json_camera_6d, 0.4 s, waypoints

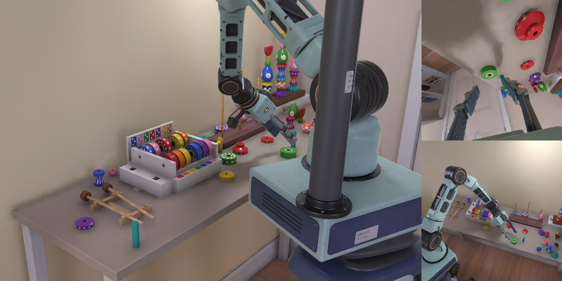R 217 -18 1480, 59 53 61, -55 -30 78, 69. Base. Camera 591, 1 -93 -36
{"arm": {"position": [0.217, -0.018, 1.480], "rotation": [-0.597, 0.795, -0.108, -0.545, -0.303, 0.781], "gripper": 0.069}, "base": [0.000, 0.000, 0.000]}

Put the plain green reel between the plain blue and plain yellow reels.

{"arm": {"position": [0.232, -0.004, 1.494], "rotation": [-0.601, 0.793, -0.103, -0.538, -0.306, 0.785], "gripper": 0.069}, "base": [0.000, 0.000, 0.000]}
